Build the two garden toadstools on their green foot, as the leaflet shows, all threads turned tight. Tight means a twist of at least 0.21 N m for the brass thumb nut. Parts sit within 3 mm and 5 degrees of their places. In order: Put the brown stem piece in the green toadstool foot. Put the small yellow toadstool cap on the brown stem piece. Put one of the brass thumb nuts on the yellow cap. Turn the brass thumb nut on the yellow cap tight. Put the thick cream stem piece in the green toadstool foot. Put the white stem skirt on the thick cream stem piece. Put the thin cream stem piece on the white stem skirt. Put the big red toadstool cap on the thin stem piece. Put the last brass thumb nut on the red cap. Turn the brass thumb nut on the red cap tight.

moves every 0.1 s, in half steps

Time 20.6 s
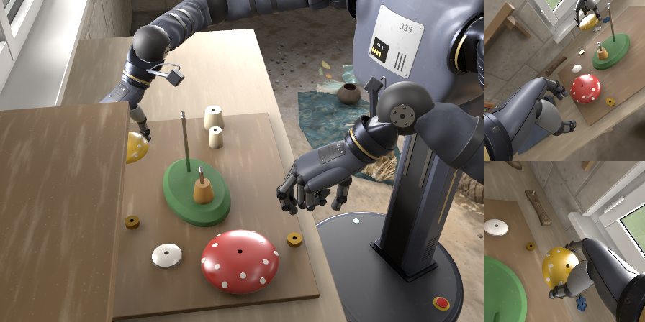C539 R439661456500600500426500432091t515495624i524602625m505600626r490542556l478542551e480625551 L527644395500600500600500499054t515488624i523419625m506419626r490460566l479461559e621620362

R574466433500486500500e494486458
R586472444500484500500e496490467
R596484459500484500500e499498480
R600490474499486498500e500502487
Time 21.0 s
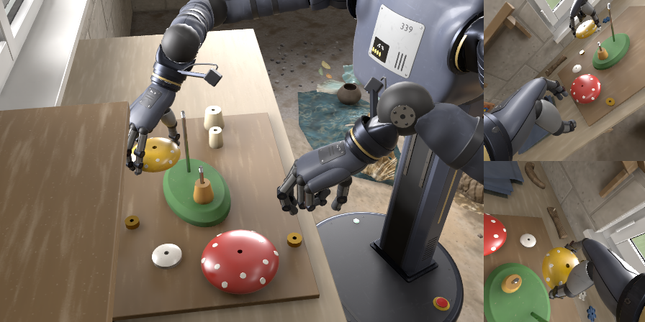C539 R458657445500600500435500424091t515495624i524602625m505600626r490542556l478542551e479623543 L528644395500600500600500499054t515488624i523419625m506419626r490460566l479461559e621620362

R598498486499486498500e501504494
R590504495500486500500
R568506501500490500500
R545504504500494500500
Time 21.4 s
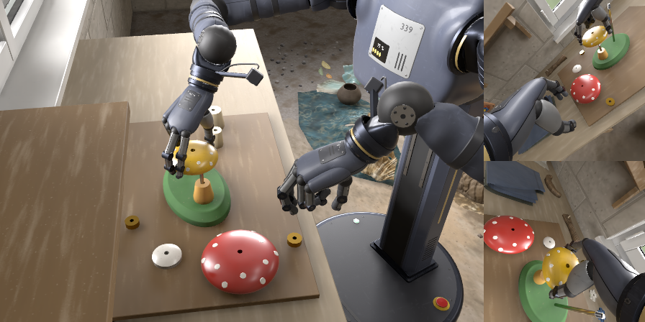C539 R475658444499600500441499419091t515495624i524602625m505600626r490542556l478542551e479625543 L528644395500600500600500499054t515488624i523419625m506419626r490460566l479461559e621620362

R524502504
R507500502
hold
hold
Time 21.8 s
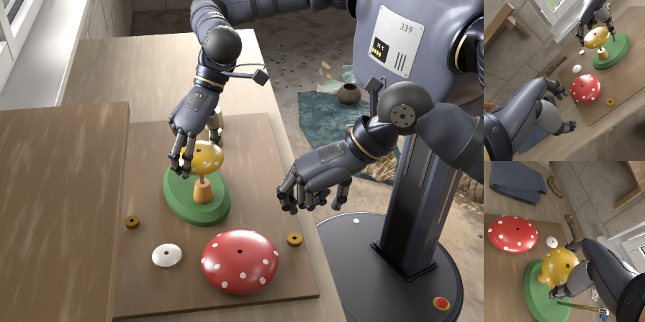C539 R477658444499600500442500419091t515495624i524602625m505600626r490542556l478542551e480625543 L527644395500600500600500499054t515488624i523419625m506419626r490460566l479461559e621620362

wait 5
R501498502
R504500505
R504504505
R503508503
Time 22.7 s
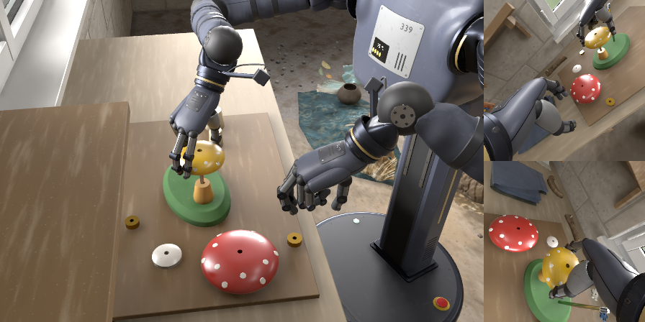C539 R478659445500600500442500419091t515495624i524602625m505600626r490542556l478542551e480626544 L528644395500600500600500499054t515488624i523419625m506419626r490460566l479461559e621620362

R501510502
R500510500
R500508500
R500508500
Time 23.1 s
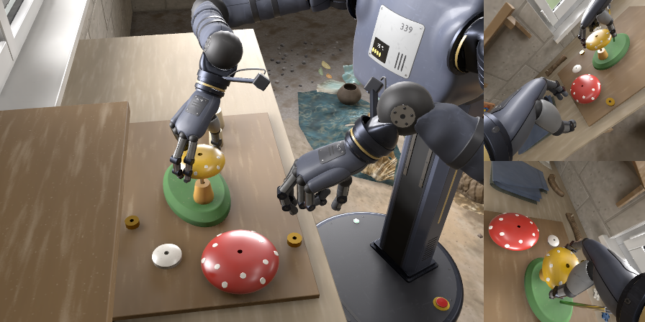C539 R478661445500600500442500419091t515495624i524602625m505600626r490542556l478542551e480627544 L528644395500600500600500499054t515488624i523419625m506419626r490460566l479461559e621620362

R501510502t501538499i497477503m502481500r500501500
R501506502
hold
hold
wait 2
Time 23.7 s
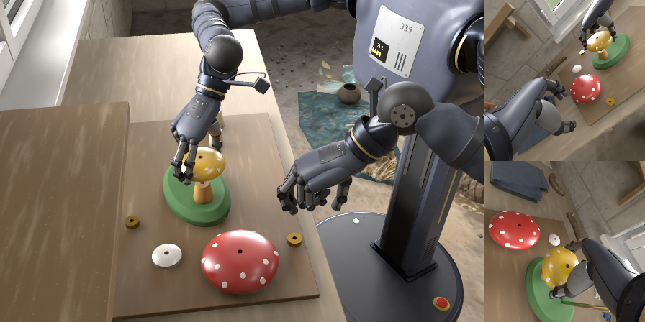C539 R478663445500600500442500419091t515495624i524602625m506600626r490543556l478542551e480628544 L528644395500600500600500499054t515488624i523419625m506419626r490460566l479461559e621620362

hold
hold
R500512500
R500526500
R500530500
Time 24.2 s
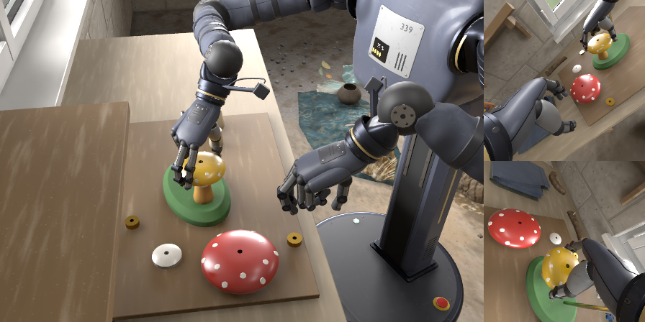C539 R478667445500600500442500419091t515495624i524602625m506600626r490543556l478542551e481629545 L528644395500600500600500499054t515488624i523419625m506419626r490460566l479461559e621620362

R500526500
R503520500
R501516502t500528501i498483503m501486500
Rt500510501i499494501m500495500
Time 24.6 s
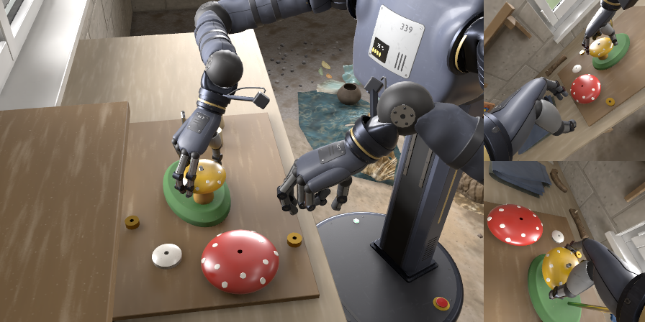C539 R478671445500600500442500419092t515495624i524602625m506600626r490543556l478542551e481632545 L528644395500600500600500499054t515488624i523419625m506419626r490460566l479461559e621620362

Rt500499500i500501500m500501500
Rt500498500i500502500m500502500
Rt500498500m500503500
Rt500498500i500502499m500503500
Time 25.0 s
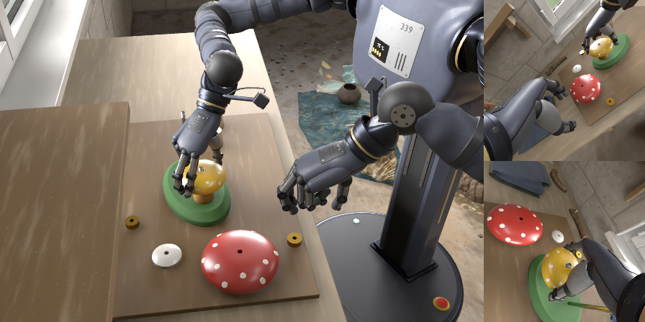C539 R478671445500600500442500419096t515491624i524605625m506604626r490543556l478542551e481632545 L528644395500600500600500499054t515488624i523419625m506419626r490460566l479461559e621620362

Rt500496499m500503500r500498503l500498504
R500502500r500497504l500499503
Rr500498506l501498506
Ri499502499
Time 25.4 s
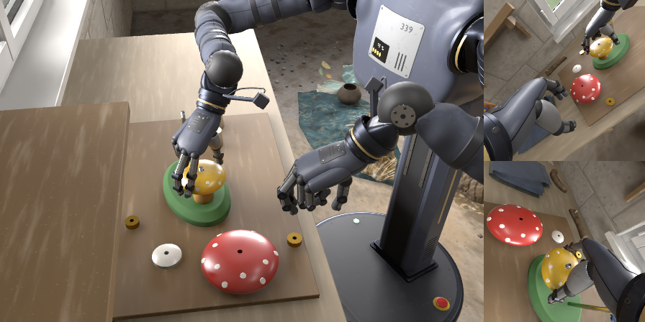C539 R478671445499600500442499419096t515488623i524604625m506606626r490540562l479539556e481632545 L528644395500600500600500499054t515488624i523419625m506419626r490460566l479461559e621620362

Ri499503499l501499504
Rr500500502
Rr500500502
Rr500500502l500500501
Ri500499500r500500502
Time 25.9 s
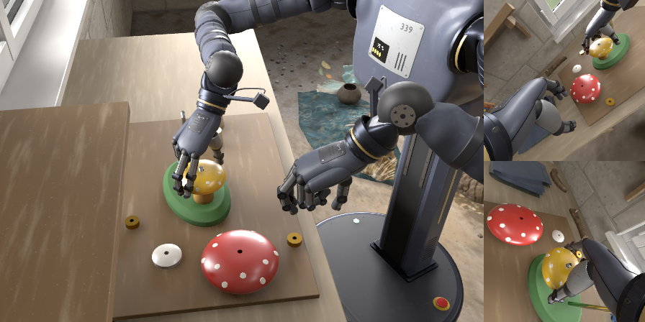C539 R478671445500600500442500419096t515488623i523607624m506606626r490540565l479539559e482632545 L528644395500600500600500499054t515488624i523419625m506419626r490460566l479461559e621620362

hold
hold
hold
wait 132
R500478497
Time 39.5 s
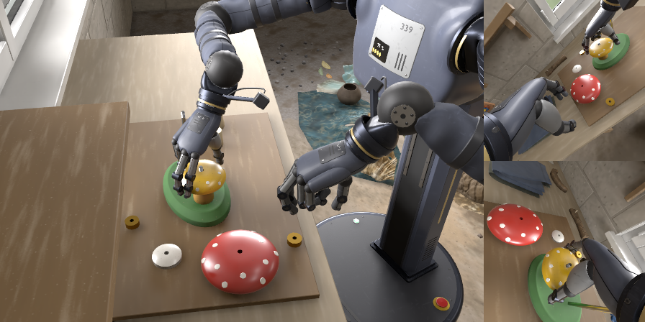C539 R478671445500600500442500419096t515488623i523606624m506606626r490540566l479539560e482632545 L528644395500600500600500499054t515488624i523419625m506419626r490460566l479461559e621620362

R499458496
R497446497502498499500e491468492
R493444498502496499500t500510502i500492502m500496500e491464495
R475456492500490500500t500517502i500483502m500488500
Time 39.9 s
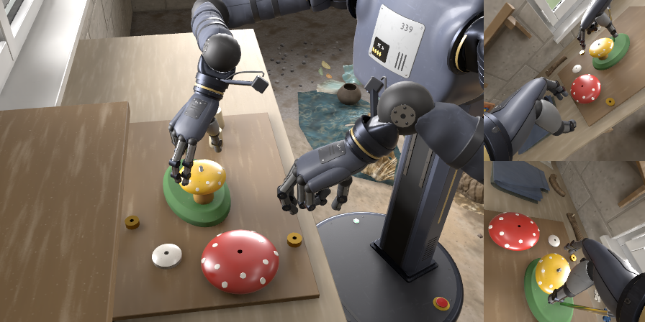C539 R477661444500600500443500418096t515490623i523604625m506605626r490540566l479539560e480626543 L528644395500600500600500499054t515488624i523419625m506419626r490460566l479461559e621620362

R453474484500484500500t500516501
R427492475500476500500t500511500i501490500m501489500
R409510469500468500500t500511500i501491500m501489500
R406528469499466498500t500507500i500491500m500488500
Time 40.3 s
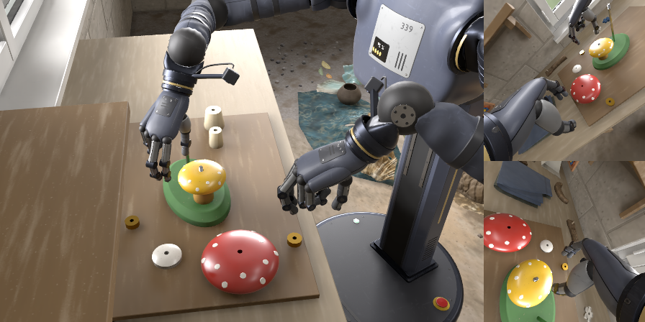C539 R462658439500600501458501409064t515509625i524586626m507589626r490540566l479539560e479624540 L528644396500600500600500499054t515488624i523419625m506419626r490460566l479461559e621620362

R410544470497466500500t500505500i500491500m500488500
R420560473498466501500t500503500i500496500m500495500
R431566477500468503500t500503500i500497500m500495500
R450558484498476501500t500503500
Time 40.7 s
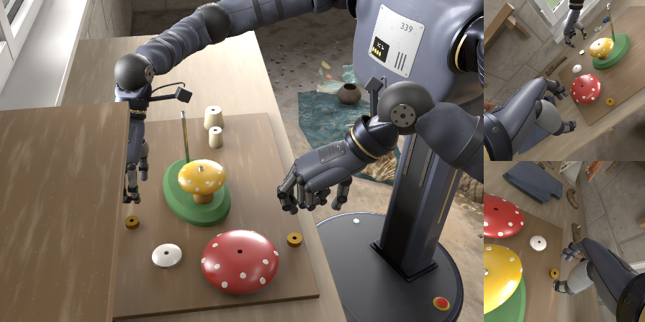C539 R445670433501600501483501402049t515514625i524578626m506579626r490540566l479539560e481627528 L528644395500600500600500499054t515488624i523419625m506419626r490460566l479461559e621620362

R468542490498484501500i500497499m500497499
R486522496500490503500t501510499i499494499m500494499r500500498l500501498
Rt500501500i500500499m500500499r499500500l500501500
R500500500500500500500t500499500i500502500m500501500l500500501
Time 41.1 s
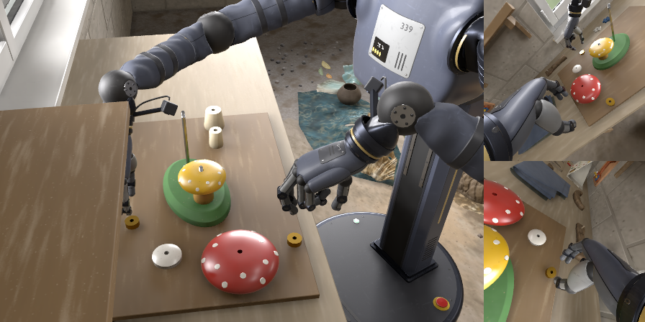C539 R440676432500600500491500400038t515521624i523573625m506574625r490540565l479540559e483629522 L528644395500600500600500499054t515488624i523419625m506419626r490460566l479461559e621620362

Rr500500501
hold
hold
hold
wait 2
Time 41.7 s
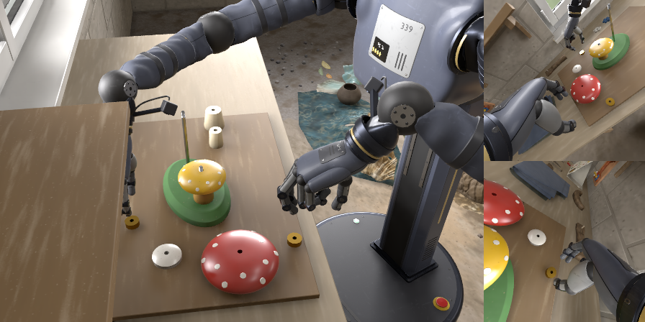C539 R440676432500600500491500400044t515517624i524576625m506576625r490540566l478539560e483629522 L528644395500600500600500499054t515488624i523419625m506419626r490460566l479461559e621620362

R500520500
R500538500
R500548500
R500548500t500504500i500496500m500497500
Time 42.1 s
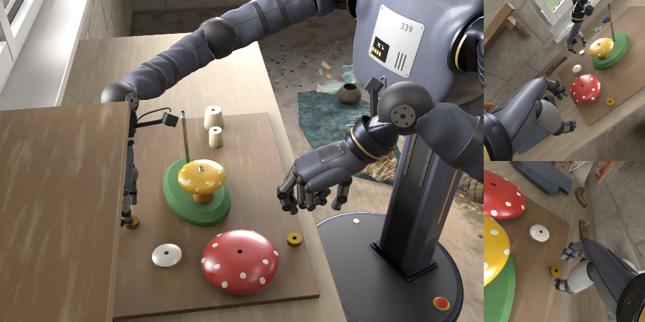C539 R440684432500600500491500400043t515517624i524576625m506576625r490540566l478539560e484632521 L528644395500600500600500499054t515488624i523419625m506419626r490460566l479461559e621620362

R500544500t500509499i500497500r500500499l500500499
R500534500t500503500r500500501
R500520500t501509498i500496499m500496499r500500499
Rt500498500i500499500m500499500r500500501l501500500
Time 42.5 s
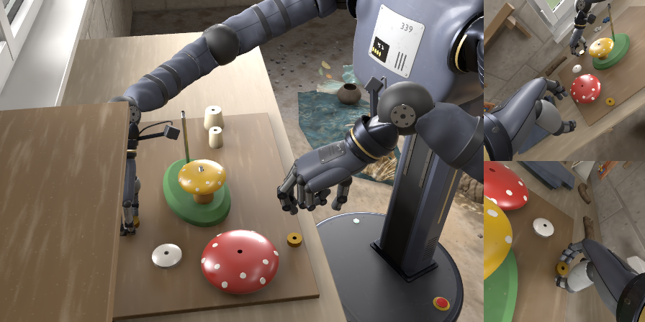C539 R440690432500600500491500400030t516526623i524571625m506571624r490540566l478539559e486635520 L528644395500600500600500499054t515488624i523419625m506419626r490460566l479461559e621620362

hold
Rt499500501i500498501m500497501
Ri500496500
Rt500504500i500495500m500495500
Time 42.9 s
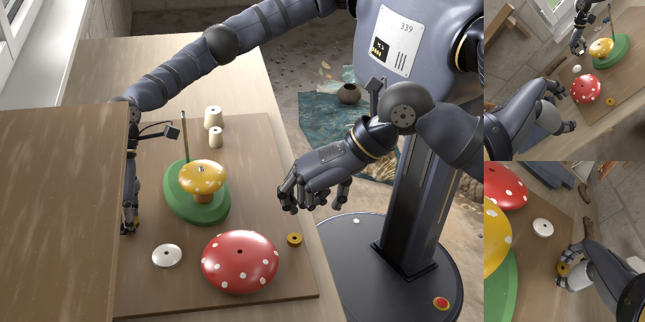C539 R440690432500600500491500400029t515525624i524569625m506568625r490540567l479539559e486635520 L528644395500600500600500499054t515488624i523419625m506419626r490460566l479461559e621620362

Rt500501500i500499500m500499500r500500499
Rt501509498i500496499m500496498r500500498
Rt502521494i499490497m499491496r500500497l500500498
Rt503531488i498484495m499485494r500500497
Rr500500497l501500497
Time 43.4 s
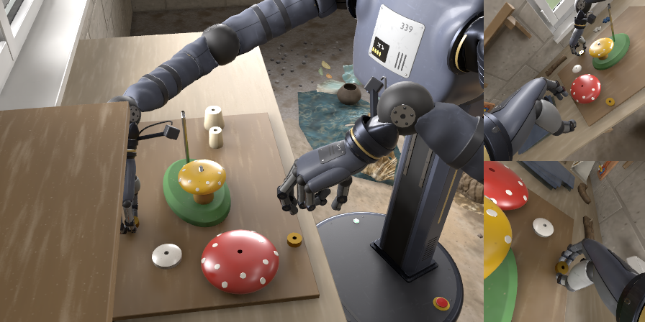C539 R440690432500600500491500400021t515530623i524567625m506566624r490540564l479539558e486635520 L528644395500600500600500499054t515488624i523419625m506419626r490460566l479461559e621620362

Rt503527490r500500497
Rt503525491m500487495r500500497l501501498
Rt502522492i498487496m500489496r500500497l500500498
Rt502519494i498490497m500491497l500500498
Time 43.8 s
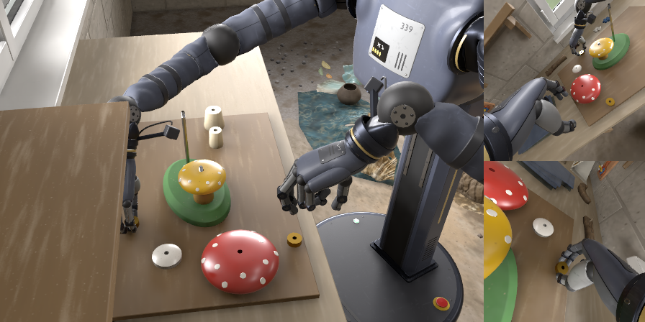C539 R440690432500600500491500400021t515530624i524566625m506565624r490540560l479540555e486635520 L528644395500600500600500499054t515488624i523419625m506419626r490460566l479461559e621620362

Rt501516495i499492498m500493498r500501497l500500498
R501496502t501512496i499493498m500494498l500501498
R504478502500498500500t501511497e492486509
R508458504500494500500t501510497i499494498m500494498r499501499l500501499
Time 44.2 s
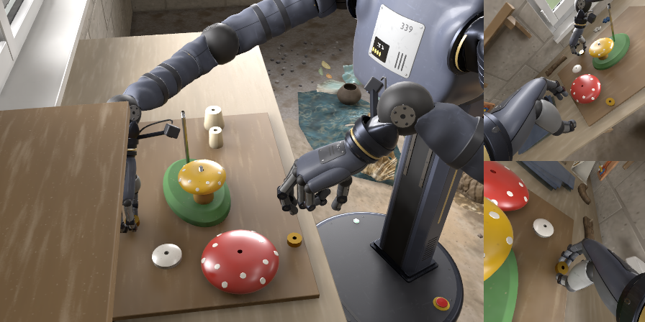C539 R441688432500600500491500400022t515529624i524566625m506566625r490541558l479540552e485634521 L528644395500600500600500499054t515488624i523419625m506419626r490460566l479461559e621620362

R521438506500482500500t501514496i499493498l500501499
R536428512500472500500t502516495i499492498m500493497r500501499
R544424515500468500500t502518495i498491498m500492497r500501499l500501499
R549426519500466500500i498490498m500491497r500501499
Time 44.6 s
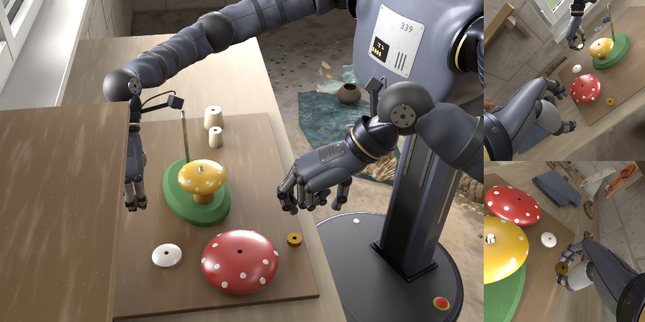C539 R447674434500600500509500400022t515529624i524566625m506565625r490542556l478542551e482629526 L528644395500600500600500499054t515488624i523419625m506419626r490460566l479461559e621620362

R557428518500464500500t502519494r500501499
R562434521500466497500t502518495e489478522
R569442523500466497500t502516495m500492497e491480523
R574454527502466499500t501515496i499491497m500493497e494488524
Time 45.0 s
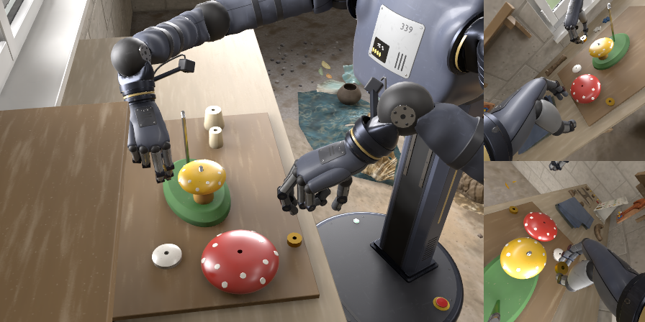C539 R461659439500600500535500406022t515529624i523566625m506565625r490543556l478542551e480625531 L528644395500600500600500499054t515488624i523419625m506419626r490460566l479461559e621620362

R576474525502468499500t501513497i499492498m500494498e498500523
R570490522499470498500t501512497i499493498e500508518
R552506519500476497500e502510514
R534514513502484499500t501512497i499494498m501495498
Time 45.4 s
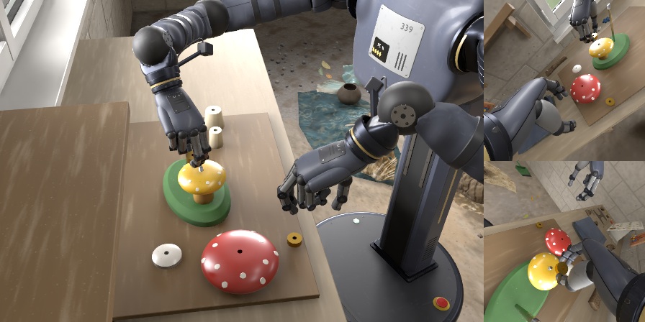C539 R475656444500600500554500416022t514528624i524566625m506565625r490543556l478542551e480626536 L528644395500600500600500499054t515488624i523419625m506419626r490460566l479461559e621620362

R515510506t501511497
R506502501i499495499m500496499
hold
R500500500t501512497i499494498m500495498
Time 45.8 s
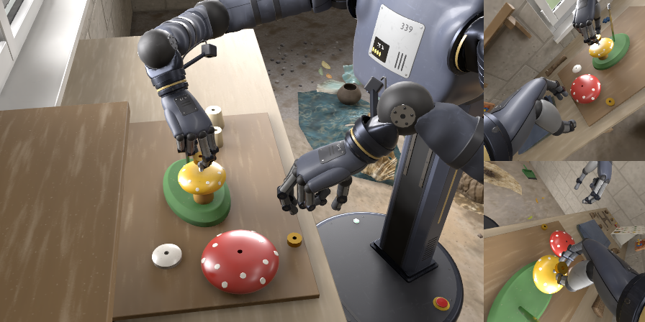C539 R477658444500600500557500418023t514528624i524566625m506566625r490543556l478542551e480627536 L528644395500600500600500499054t515488624i523419625m506419626r490460566l479461559e621620362

hold
hold
Rt502513497i499493499m500494498
Rt502514496i499492498m500493498
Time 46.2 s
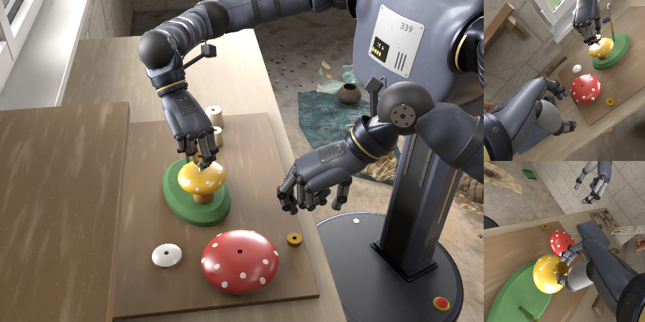C539 R477658444500600500557500418023t515528624i524566625m507566625r490543556l478542551e480627536 L528644395500600500600500499054t515488624i523419625m506419626r490460566l479461559e621620362

Rt502515496
Rt501514496
Rt501513497i499493498m499494498
Rt501512497i499494498
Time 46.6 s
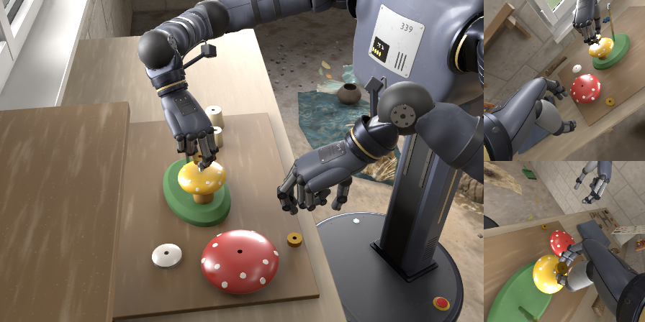C539 R477658444500600500557500418022t515528624i524566625m506566625r490543556l478542551e480627536 L528644395500600500600500499054t515488624i523419625m506419626r490460566l479461559e621620362

Rt502511497m500495498
R501504502t502510497
R501508502
R500512503t501512497
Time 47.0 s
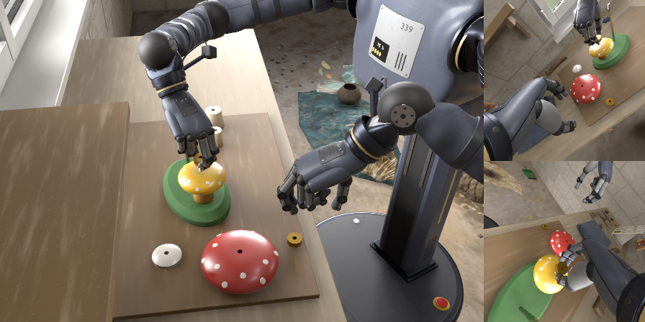C539 R477659444500600500557500418023t515528624i524566625m506565625r490543556l478542551e480627536 L528644395500600500600500499054t515488624i523419625m506419626r490460566l479461559e621620362

R498512501t501515496i498493498m500494498
R500510500t501517495i498492498m500493497
R502510499
R500508500
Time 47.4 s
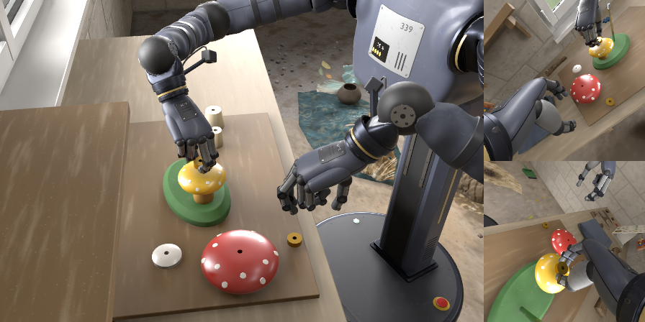C539 R477661445500600500557500417022t515528624i523566625m507565625r490543556l478542551e481629537 L528644395500600500600500499054t515488624i523419625m506419626r490460566l479461559e621620362

R500504500
hold
hold
hold
R500500500500532500500
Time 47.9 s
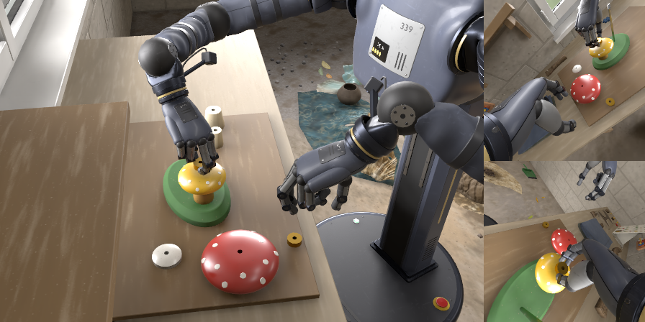C539 R477662444500600501554500416022t514528624i523565625m507565625r490543556l478542551e481629537 L528644395500600500600500499054t515488624i523419625m506419626r490460566l479461559e621620362

R500500500500564500500
R501500502500582500500
R501502502500590500500t503516496m499493498e502506537
R500500500500594500500
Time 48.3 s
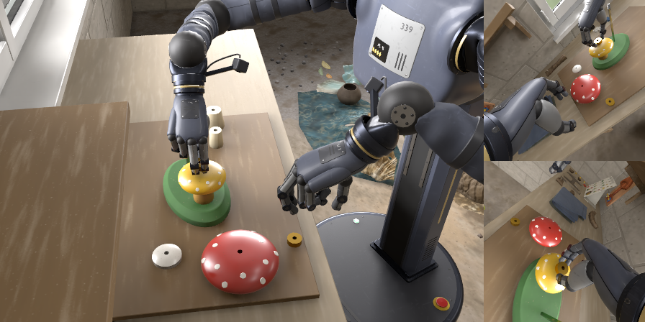C539 R477662445500600501503501400022t514528624i524566625m506565625r490543556l478542551e481630546 L528644396500600500600500499054t515488624i523419625m506419626r490460566l479461559e621620362

R500500500500594500500
R500502500500596500500
R499502498500604500500t503514496i499493498m500494498
R499500498500608500500t502513496
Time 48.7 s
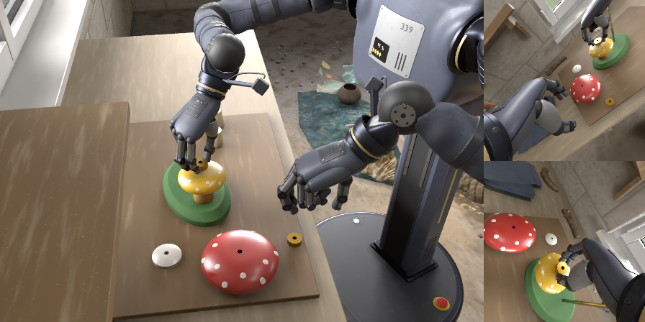C539 R477662445501600500428500431022t515528624i524566625m506565625r490543556l478542551e481631542 L528644396500600500600500499054t515488624i523419625m506419626r490460566l479461559e621620362

R499500498500608500500t502513497i499494499m500495499
R499500498501606502500t502512497
R500500500503602500500e514490408
R502502499502596499500t502512497i499495499m500497499e500436422
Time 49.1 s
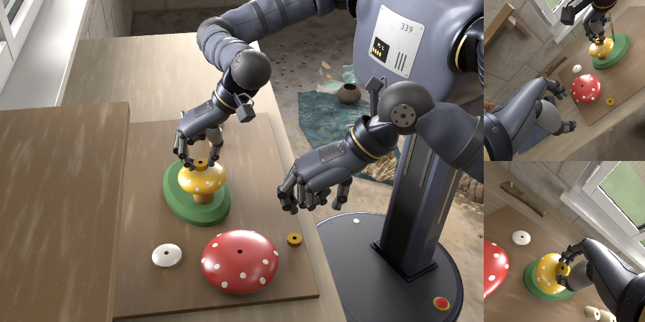C539 R477662445501600499400501502023t515528624i524566625m506565625r490543556l478542551e484633523 L528644395500600500600500499054t515488624i523419625m506419626r490460566l479461559e621620362

R500502497502586499500t502510498i499496499e492392434
R498500501503572500500t502506499i499497499m500498499e498396444
R498500501503540500500t501502500i500499500m500499500e501432470
R497500500502504499500t500499500i500501500m500501500e497460497
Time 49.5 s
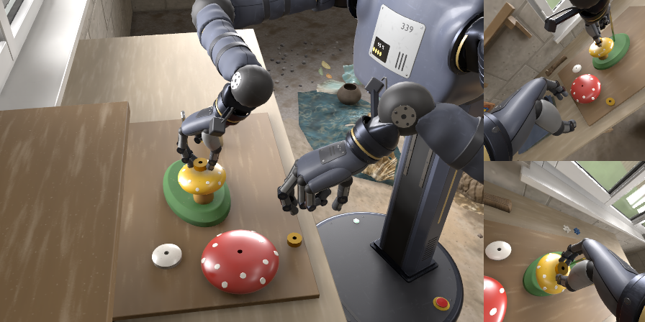C539 R477662444499600500409499541024t514527624i523566625m506566625r490543556l478542551e483614512 L528644395500600500600500499054t515488624i523419625m506419626r490460566l479461559e621620362

R498500501499468498500t500498500i500502500m500502500e488450523
R498500501499440498500t501497500i500504500m500503500e483448545 Le502492499
R498500501502418499500t500497500i500504500m500504500
R500500500500406500500t500497500i500503500 L500498500
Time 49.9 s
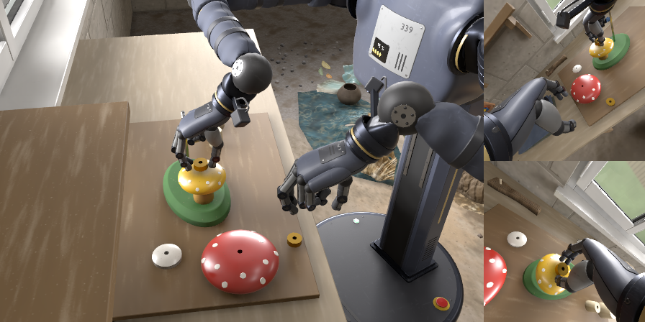C539 R477662444500600501400500493032t514523625i523570625m506570625r490543556l478542551e480605521 L528644395500600500600500499054t515488624i523419625m506419626r490460566l479461559e622619362

R501500502500400500500t500499500m500502500r500499502l500499501
R501498502499400498500r500499504l500498504
R500498500499400498500r500497504l501497504
R500500500499402498500r500499506l501499505e500502572
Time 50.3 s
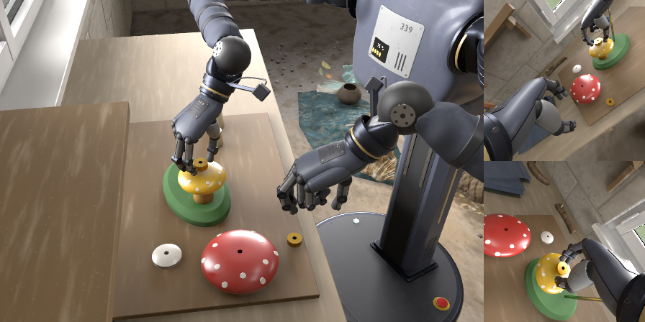C539 R477662445500600501432501427034t514522625i523571625m506571625r490540560l478539555e477605540 L528644396500600500600500499054t515488624i523419625m506419626r490460566l479461559e622619362

R500498500497410500500
R498498501497416500500r500500504l500500503
R497500500499420498500
R496498498499424498500r500500502l500500502
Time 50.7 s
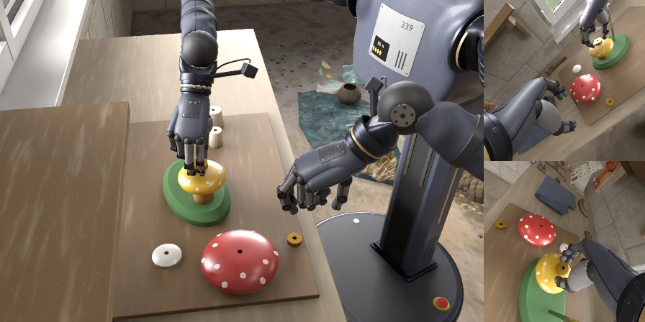C539 R477662445500600501482501402034t514522625i523571625m506571625r490540565l478539558e478606548 L528644396500600500600500499054t515488624i523419625m506419626r490460566l479461559e622619362

R499500498500426500500
R500500500498422501500e499520480
R501500502500418500500
R500500500500414500500
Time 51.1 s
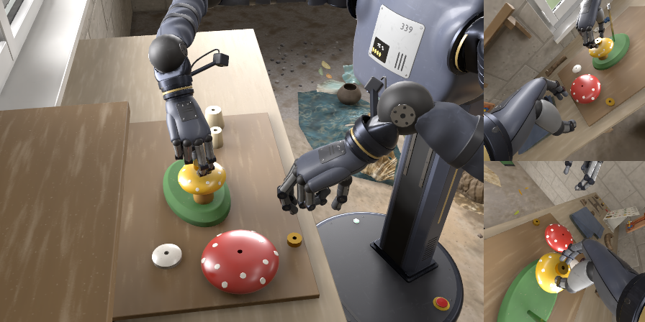C539 R477662445500600501546501411034t514522625i523571625m506571625r490540566l478539559e477610543 L528644396500600500600500499054t515488624i523419625m506419626r490460566l479461559e622619362

R502500499500406500500e504522427
R502500499500400500500
R500500500500400500500e514498398
R500500500500406500500
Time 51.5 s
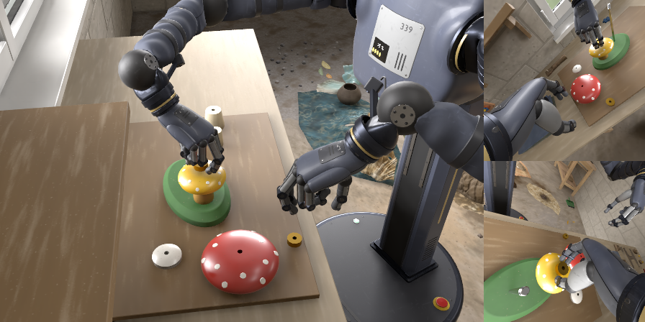C539 R477662445500600500594500465034t514522625i523571625m506571625r490540566l478539559e479613525 L528644395500600500600500499054t515488624i523419625m506419626r490460566l479461559e621619362

R500498500500418500500
R500500500501444502500t501506500i500495500m500495500
hold
R500502503501500502500i500495500m500495500
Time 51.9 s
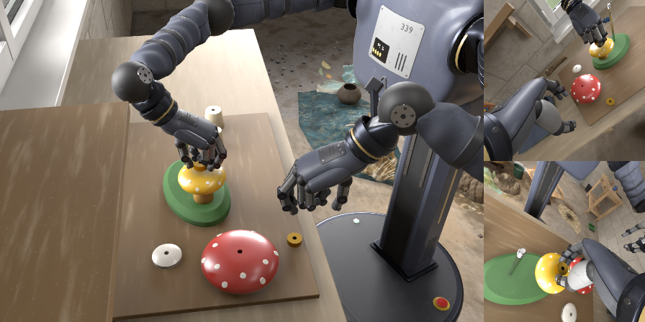C539 R477662444500600500600500497026t515526625i524567626m506567626r490540566l478539559e483613512 L528644395500600500600500499054t515488624i523419625m506419626r490460566l479461559e621619362

R500502503500510500500t501507498i500498499m500498499l501500499
R500500500500528500500t502515496i499495498m500495497r500500497l501500497
R500500500500554500500t502517495i499494498m500494497e482498559
R501500502500578500500t502518495i499492498m500493497r500500497l500500497
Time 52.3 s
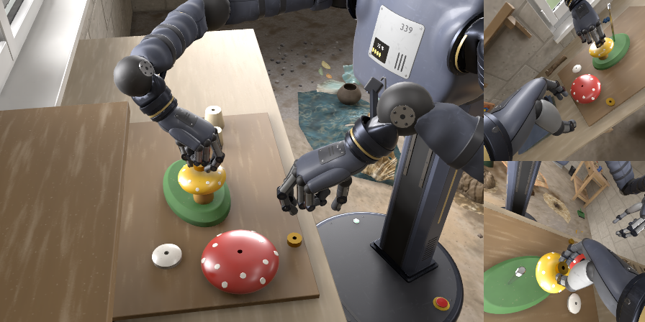C539 R477662444500600500595500468023t515528624i524566625m506566624r490540563l479539557e481613519 L527644395500600500600500499054t515488624i523419625m506419626r490460566l479461559e621619362

R501500502498596501500t502520493i499491497m500492497r500500497l500500498
R500500500498606501500l500500498
R500498500500608500500t503520494i498490498m500491497r500500497l501501498e493478597
R502498499499598498500t503520494l501501498e495446572
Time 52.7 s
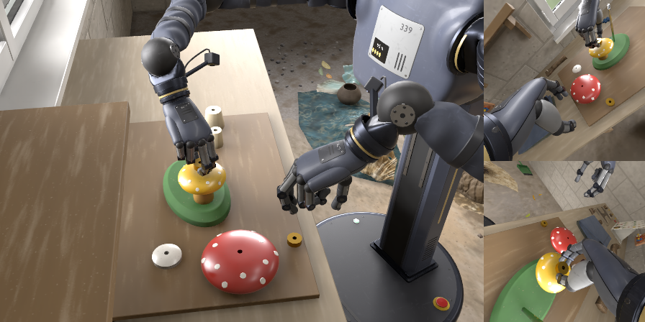C539 R477662445500600501545501410022t515529624i524566625m506566624r491540560l479540554e478611540 L528644396500600500600500499054t515488624i523419625m506419626r490460566l479461559e621619362

R502498499499582498500m500490497r500501497l500501498e502420546
R500498500500572500500t503519494m500492497l500500498e505410519
R500500500500568500500t502517496i499492498m500493498l500501498
R500500500500566500500t502514496i499493498m499494498r499501498
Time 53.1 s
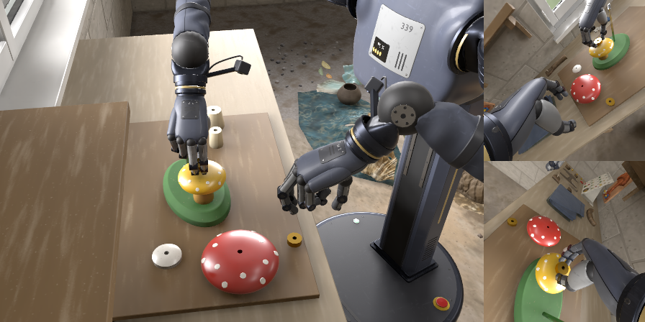C539 R477662445500600500492500400022t515528624i524566625m507565625r491541557l479541551e478595546 L528644395500600500600500499054t515488624i523419625m506419626r490460566l479461559e622619362

R500500500500564500500t502513497i499494498m499495498l500501499
R500500500500564500500t502510497i499495498m500496498r499501499
R500500500500570500500t502509498m500496499r500502499
R499500498500580500500
